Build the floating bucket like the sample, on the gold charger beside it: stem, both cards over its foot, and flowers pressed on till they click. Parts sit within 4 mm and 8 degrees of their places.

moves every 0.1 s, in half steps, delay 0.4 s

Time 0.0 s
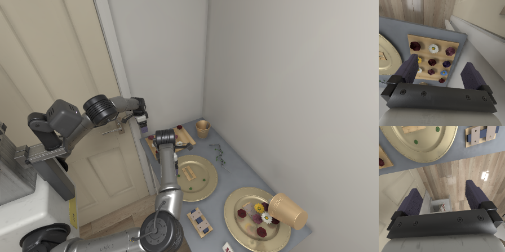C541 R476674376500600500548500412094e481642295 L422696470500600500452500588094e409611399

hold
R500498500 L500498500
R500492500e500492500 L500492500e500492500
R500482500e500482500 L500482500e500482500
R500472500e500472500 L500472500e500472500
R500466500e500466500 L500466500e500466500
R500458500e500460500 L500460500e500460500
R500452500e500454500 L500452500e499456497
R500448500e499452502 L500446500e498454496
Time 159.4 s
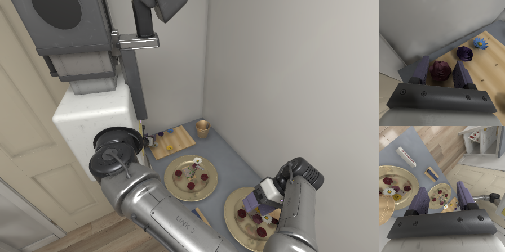C541 R550645315443582488419442491060e527593256 L429735489520541589598500478053e360661439

L500500500498500499484
hold
L500500500500500500500
hold
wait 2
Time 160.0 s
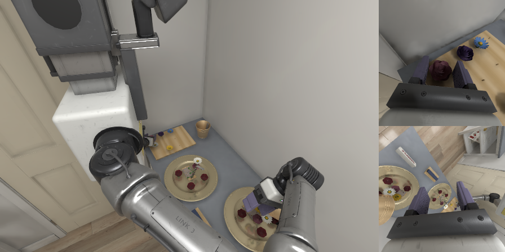C541 R550645315443582488419442491060e527593256 L429736489520541589598500478053e361661439

hold
hold
hold
L500500500500500500497
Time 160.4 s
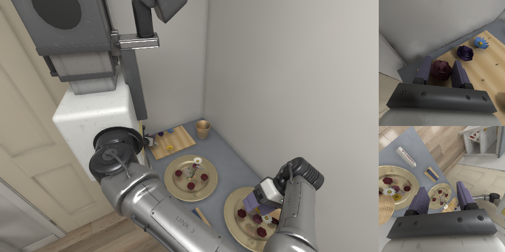C541 R550645315443582488419442491060e527593256 L429736489520541589598500478043e361661439

hold
L500500500500500500496
L500500500500500500509
hold
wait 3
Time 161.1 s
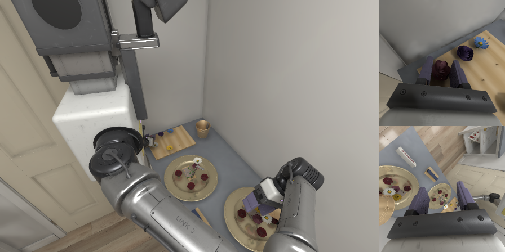C541 R550645315443582488419442491060e527593256 L429736489520541589598500478038e361661439

hold
L500496500
L500492500
L500488500
L500484500
L500486500
L500490500
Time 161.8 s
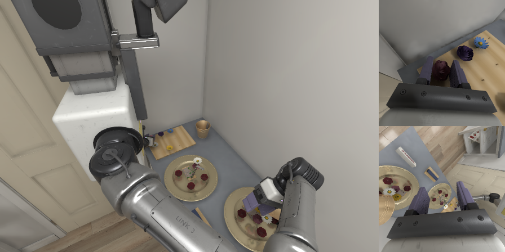C541 R550645315443582488419442491060e527593256 L429735489520541589598500478037e360661439

L500494500
hold
hold
hold
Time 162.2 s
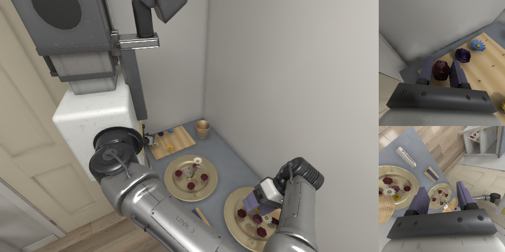C541 R550645315443582488419442491060e527593256 L429733489520541589598500478037e359659438

L500496500
L500492500
L499486502
L501482498
L508480488500502500500
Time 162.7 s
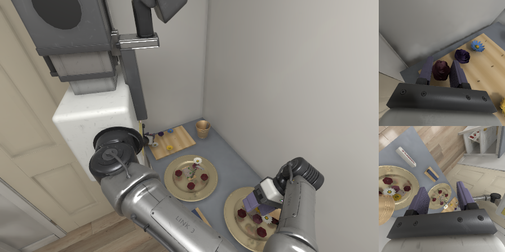C541 R550645315443582488419442491060e527593256 L429732489520541589598500478037e359659438

L515482474499504502500
L527484451496506502500e500502486
L541486429495510504500e505508477
L555488412495514504500e511514469
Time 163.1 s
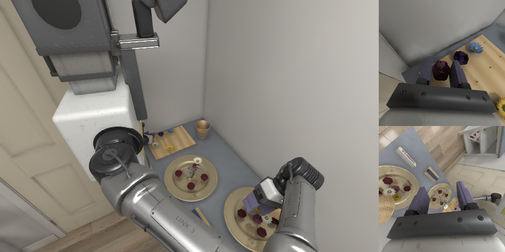C541 R550645315443582488419442491060e527593256 L429729489520541589598500478037e358658438

L559488402496516502500e515518462
L560490401496518502500e518520462
L561492399496518502500e521520461
L561494399496520502500e523520460
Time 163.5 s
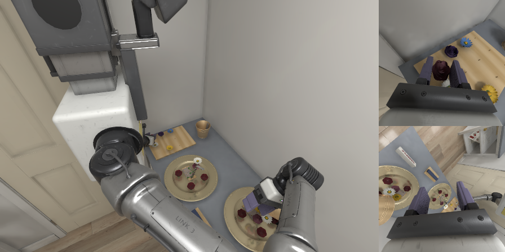C541 R550645315443582488419442491060e527594256 L434726479523544587597501474037e357658435

L561494399496520502500e526520460
L560494401498520503500e528522461
L561492399499518502500e532522461
L561494399498518499500
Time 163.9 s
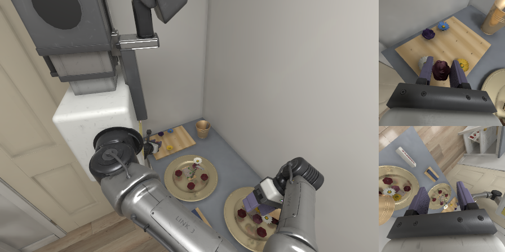C541 R550645315443582488419442491060e527594256 L447724459532547582593502462037e361662427

L563494400501520496500
L563496400502520497500
L563496400502520497500
L563496400502520494500
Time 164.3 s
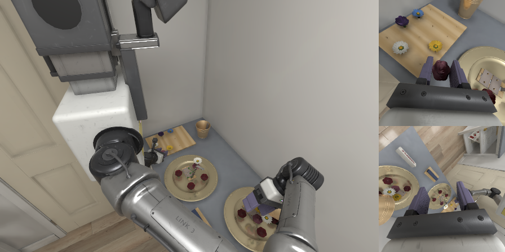C541 R550645315443582488419442491060e527593256 L460722438542549576586503450037e367666418

L560496401502522494500
L557500406503520495500e548522474
L549502417504518493500
L536504438503514495500
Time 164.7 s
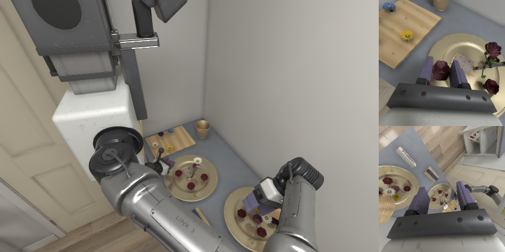C541 R550645315443582488419442491060e527593256 L473721417554547570579502439037e376671409

L522504459502510497500e527514503
L510502480501506498500e516512513
hold
hold
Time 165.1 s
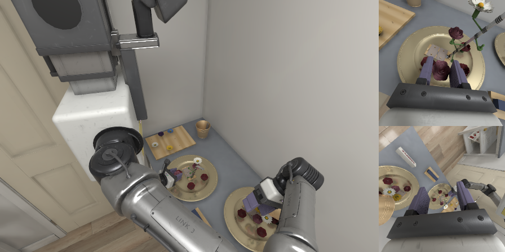C541 R550645315443582488419442491060e527593256 L485721397565542563569500428037e386675403

hold
L506500506
L512500510
L525500521
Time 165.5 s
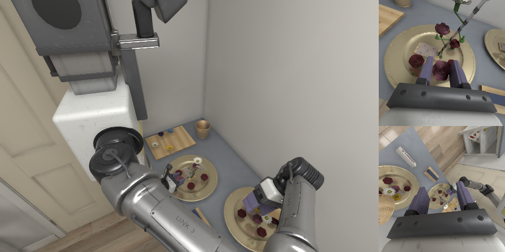C541 R550645315443582488419442491060e527593256 L488721392569540560566500425037e389677404

L534502529
L539502532
L535504530
L528504523
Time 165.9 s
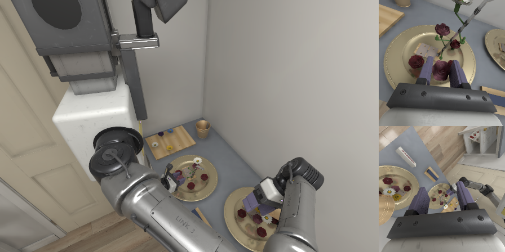C541 R550645315443582488419442491060e527593256 L489721393569541560566500425037e390677404

L516506515
L507504507
hold
L500502500
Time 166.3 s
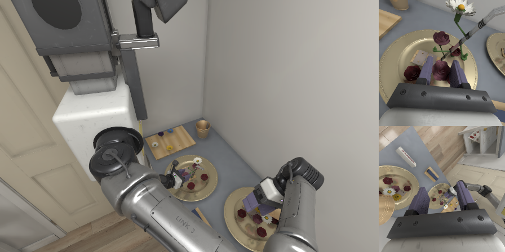C541 R550645315443582488419442491060e527593256 L496722399569540560566500425037e394680406

hold
hold
hold
hold
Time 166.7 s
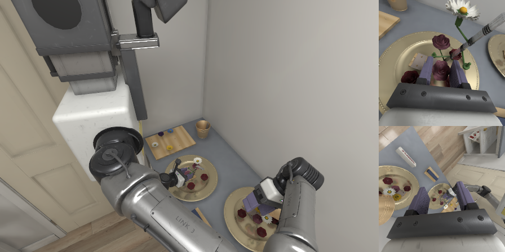C541 R550645315443582488419442491060e527593256 L498723401569541560566500425037e396681407

hold
L500504500
L500508500
L503510499
L501510498498500499500
L500510500
L498510499
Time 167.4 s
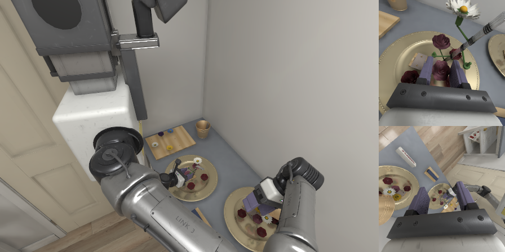C541 R550645315443582488419442491060e527593256 L498723401569541560566500425037e396681407

hold
hold
hold
hold
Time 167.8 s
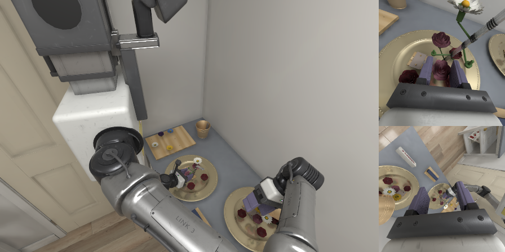C541 R550645315443582488419442491060e527593256 L499724401569540560566499425038e397681407

L499500502
L499498502
L499496502
L499496502
L499496502
hold
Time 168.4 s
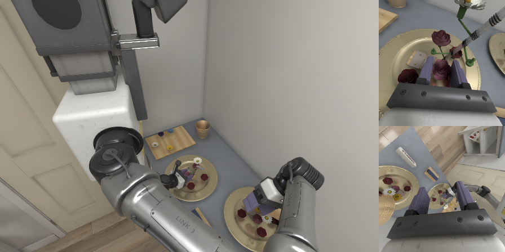C541 R550645315443582488419442491060e527594256 L499725401569541560566499425037e397681407

hold
hold
hold
hold
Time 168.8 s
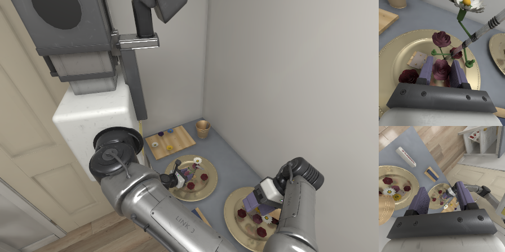C541 R550645315443582488419442491060e527593256 L498725401569541560566499425037e396681407

L502502501
hold
L502504501
L500504500
L500508500
L498508499
L497508501
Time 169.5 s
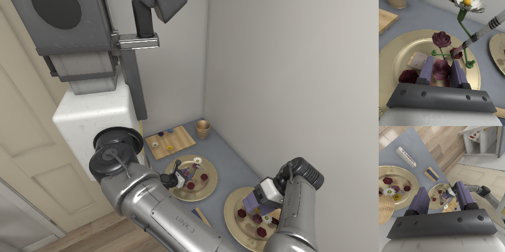C541 R550645315443582488419442491060e527593256 L499725401569541560566499425037e397681407

hold
hold
L499504502
hold
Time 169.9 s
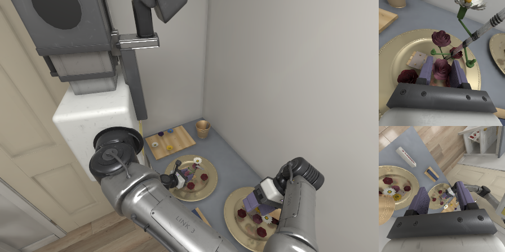C541 R550645315443582488419442491060e527593256 L499726401569540560566499425037e397681407

hold
hold
hold
L498500499
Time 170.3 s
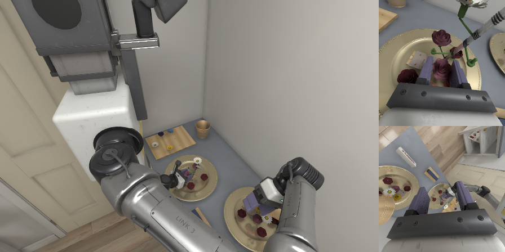C541 R550645315443582488419442491060e527594256 L499726401569540560566499425037e397681407

L498498499
hold
L501496498
hold
hold
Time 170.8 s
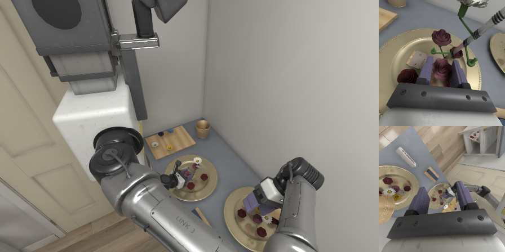C541 R550645315443582488419442491060e527593256 L499726401569541560566499425037e397681407

hold
hold
hold
L500502500
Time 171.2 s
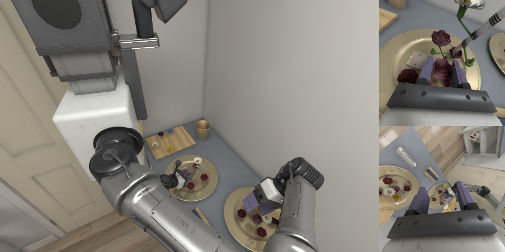C541 R550645315443582488419442491060e527593256 L499725401569541560566499425037e397681407

L500504500
L500506500
L500506500
L500506500
hold
L500504500
hold
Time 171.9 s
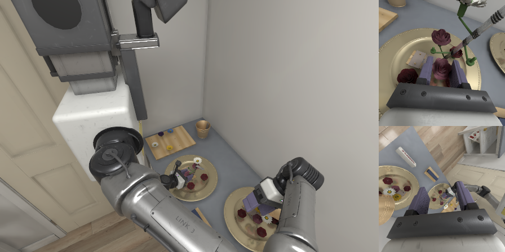C541 R550645315443582488419442491060e527593256 L499726401569541560566499425037e397681407

hold
L499502502
hold
hold
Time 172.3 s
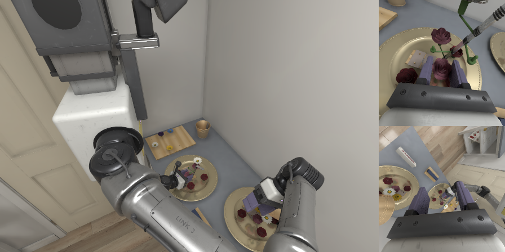C541 R550645315443582488419442491060e527593256 L499727401569541560566499425037e398681407

hold
hold
hold
L499502502
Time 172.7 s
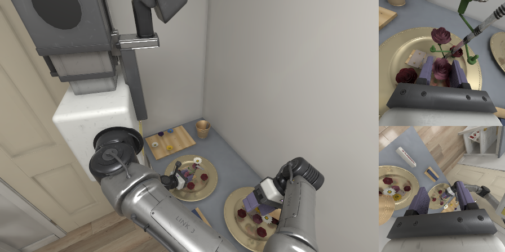C541 R550645315443582488419442491060e527593256 L499727401569541560566499425037e398681407

hold
L498504503
hold
hold
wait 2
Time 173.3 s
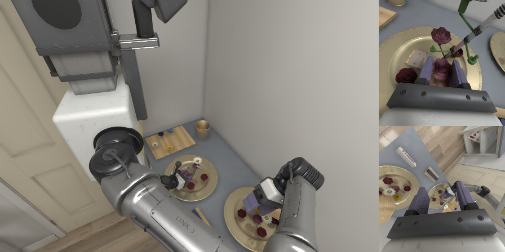C541 R550645315443582488419442491060e527593256 L499727401569541560566499425037e398681407

L499502502498500499500
L499502502493500496500
L497502501492500495500
L497502501492500495500
L497502501492500495500
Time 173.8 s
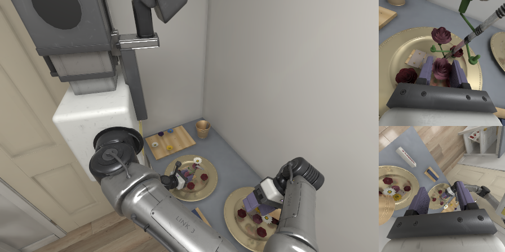C541 R550645315443582488419442491060e527593256 L499727401569541560566499425037e398681407

L497504501
L499504502497500498500
hold
hold
